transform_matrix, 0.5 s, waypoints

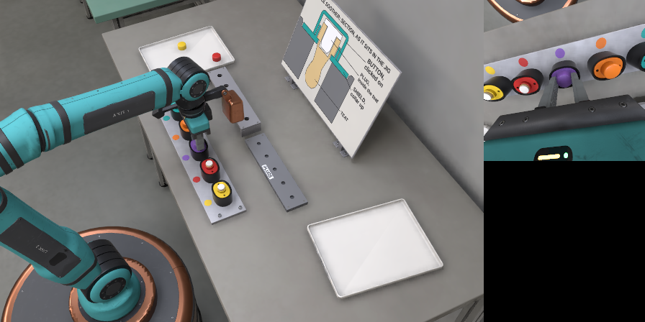R 378 194 910, 1 1 -100, -28 96 0, 27. Camera 407 -778 2003, 6 63 -78, 99 -13 -4
matrix: -0.961 -0.275 0.012 0.378 -0.275 0.961 0.007 0.194 -0.013 0.003 -1.000 0.910; gripper: 0.027

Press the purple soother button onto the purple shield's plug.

matrix: -0.961 -0.275 0.009 0.378 -0.275 0.961 0.004 0.194 -0.009 0.001 -1.000 0.910; gripper: 0.040
